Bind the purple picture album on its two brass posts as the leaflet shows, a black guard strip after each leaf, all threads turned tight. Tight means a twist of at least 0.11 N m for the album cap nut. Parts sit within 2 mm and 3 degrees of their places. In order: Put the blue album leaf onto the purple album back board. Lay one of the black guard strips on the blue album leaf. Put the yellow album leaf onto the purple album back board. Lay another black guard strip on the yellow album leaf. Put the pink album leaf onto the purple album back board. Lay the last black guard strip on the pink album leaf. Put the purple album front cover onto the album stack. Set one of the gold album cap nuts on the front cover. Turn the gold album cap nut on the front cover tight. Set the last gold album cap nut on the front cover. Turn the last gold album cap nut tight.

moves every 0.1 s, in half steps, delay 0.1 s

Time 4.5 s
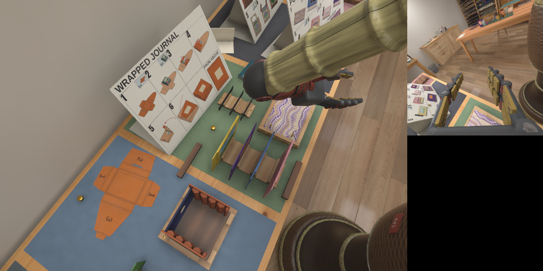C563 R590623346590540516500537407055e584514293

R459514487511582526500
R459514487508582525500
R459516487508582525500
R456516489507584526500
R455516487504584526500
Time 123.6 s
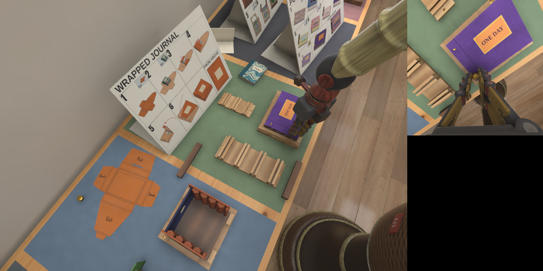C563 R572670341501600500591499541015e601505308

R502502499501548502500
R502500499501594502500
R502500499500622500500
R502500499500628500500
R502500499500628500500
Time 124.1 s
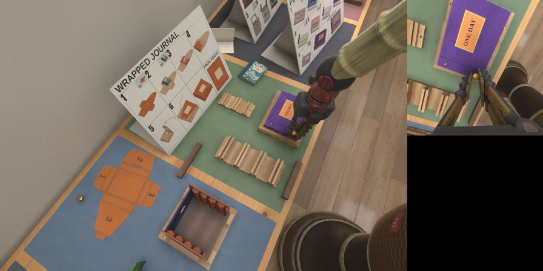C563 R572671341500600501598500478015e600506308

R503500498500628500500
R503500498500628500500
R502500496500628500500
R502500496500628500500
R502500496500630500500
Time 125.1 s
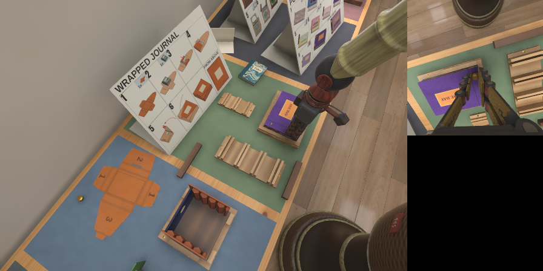C563 R572671341500600500424500435015e601506308

R501500497500628500500
R501500497501630502500
R501500497502630499500
R501500497500628500500
R501502497500628500500
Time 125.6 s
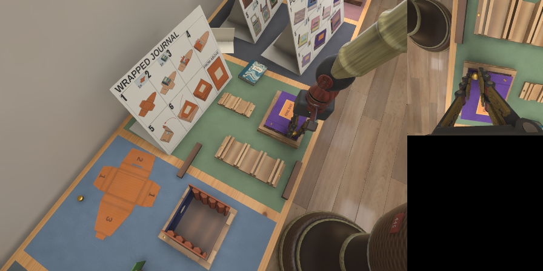C563 R572671341501600500408501540015e601506308

R502500499501630502500
R502500499500630500500
R502500499500628500500
R502500499500628500500
R502500499502628499500
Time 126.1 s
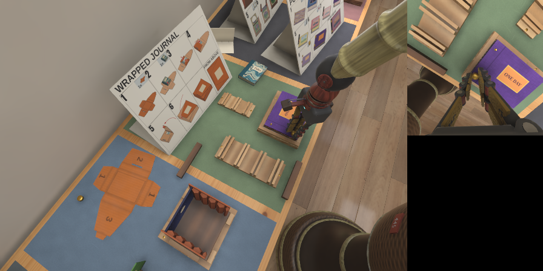C563 R572671341500600500495500600015e601506308

R502500499502620499500
R502500499500580500500
hold
hold
hold
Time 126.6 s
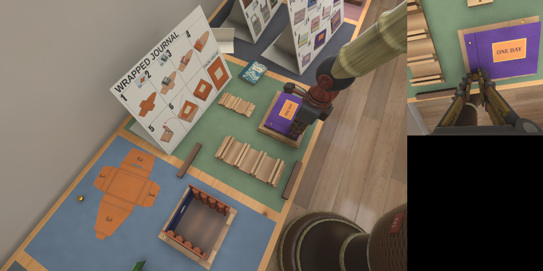C563 R572671341500600500559500581015e601507308

R502500499500500500511
R502498499
hold
R502498499500492500500
R502498499500450500500
R502498499500404500500
R502498499500378500500
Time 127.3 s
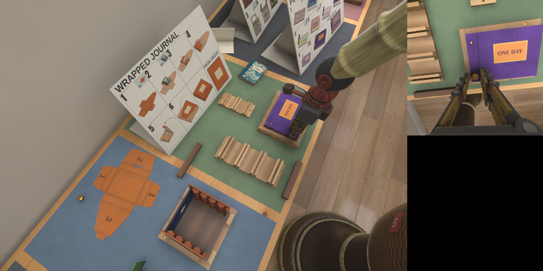C563 R572671341500600500549500587026e601507308

R502498499500374500500
R502498499500374500500
R501498497500372500500
R501496497498372501500
R502496499498372501500
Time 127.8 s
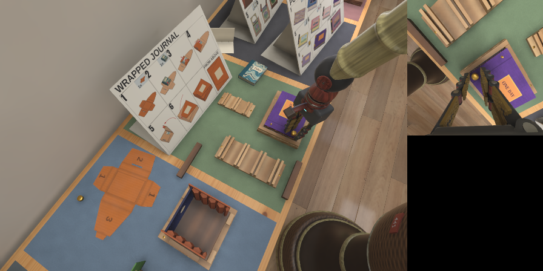C563 R572672341501600500446500584026e601507308

R503496501498374501500
R502498499500372500500
R502498499501372502500
R502496499501372502500
R502496499500374500500
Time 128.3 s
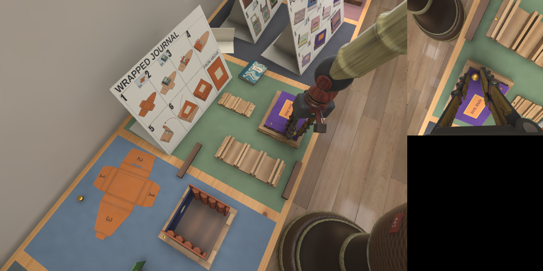C563 R572672341500600500401500488026e601507308

R502496499500372500500
R502498499500372500500
R502496499500372500500
R502496499500372500500
R502496499500372500500
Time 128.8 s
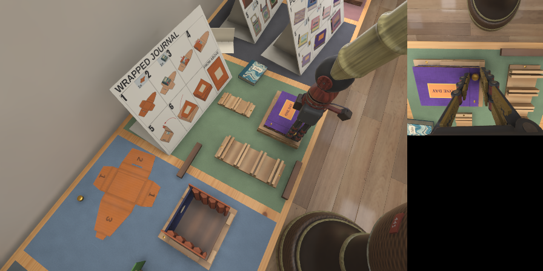C563 R573672341500600500466500406026e602507307

R502498499500374500500
R501498497500374500500
R501498497500372500500
R502496499500372500500
R502496499500372500500
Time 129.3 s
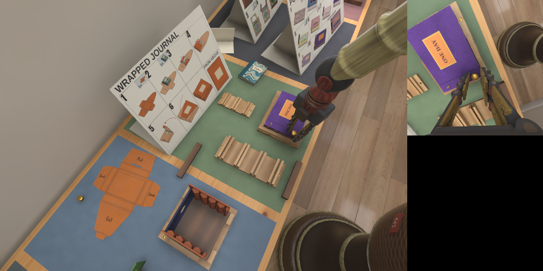C563 R572672341500600500569500428026e602507307

R502496499500372500500
R502498499500372500500
R500498500498380501486
R502498499498418501500
R502496499500460500500
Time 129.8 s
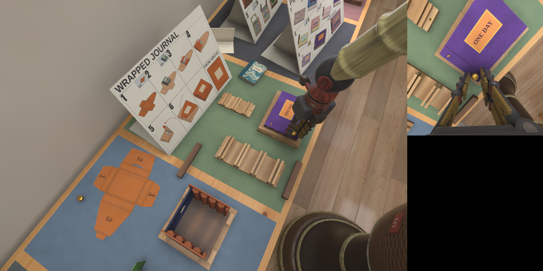C563 R572672341500600500596500529026e602507307

hold
hold
R502498499500500500500
hold
hold
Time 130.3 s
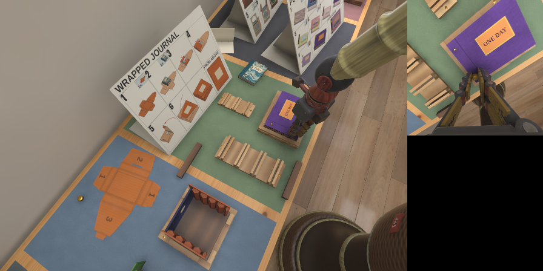C563 R572672341500600500589500545016e602507307

R502498499500500500496
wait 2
R502498499500550500500
R502498499500600500500
R502498499500626500500
R501498497500628500500
R501498497502628499500
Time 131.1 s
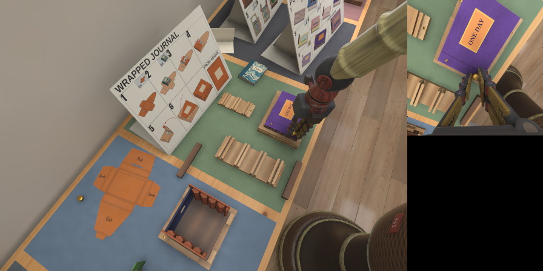C563 R572672341500600500600500493016e602507307

R501498497502628499500
R501498497500628500500
R502498499500628500500
R502498499500628500500
R502498499500628500500
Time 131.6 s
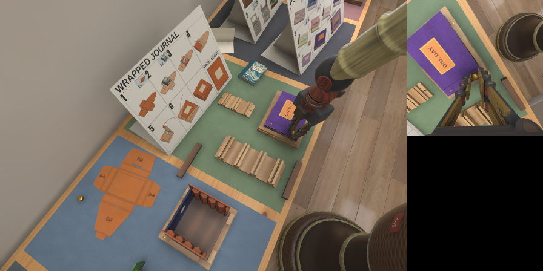C563 R572672341500600500537500407016e602508307

R501498497500630500500
R501498497500630500500
R501498497500628500500
R502498499500628500500
R502498499502628499500
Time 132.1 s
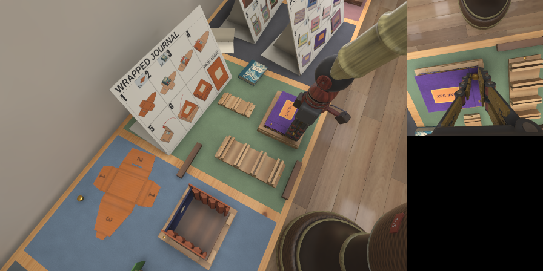C563 R572672341500600500433500426016e602508307

R502498499502628499500
R500498500500628500500
R500498500501628502500
R502498499500630500500
R502498499502630499500
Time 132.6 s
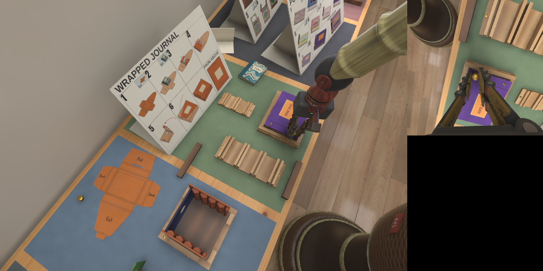C563 R572672341500600499404500528016e602508307

R502498499500628500500
R502498499502628499500
R502498499500628500500
R502498499502628499500
R502498499502628499500
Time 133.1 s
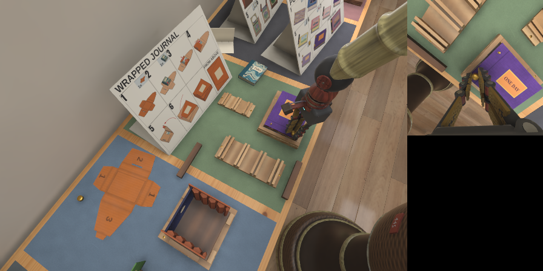C563 R572672341500600499483501599016e602508307

R502498499502620499510
R502498499500584500500
R503498498500542500500
hold
hold
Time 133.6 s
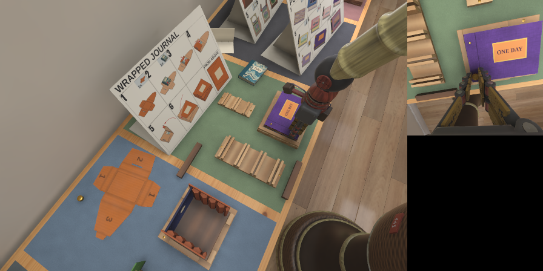C563 R572672341500600500561500579016e603508306

hold
hold
hold
hold
hold
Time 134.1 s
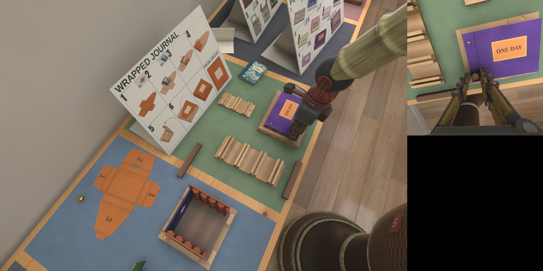C563 R573672341500600500562500579026e603508306

R500496500501452502500
R500496500501402502500
R502496499500374500500
R502498499500372500500
R502498499500370500500
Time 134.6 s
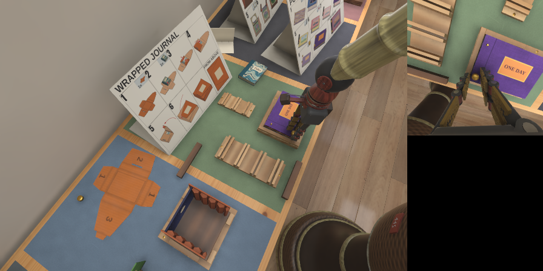C563 R572672341500600500502500600026e603508306

R502496499500370500500
R502496499500372500500
R502496499500372500500
R502498499500372500500
R502496499500372500500
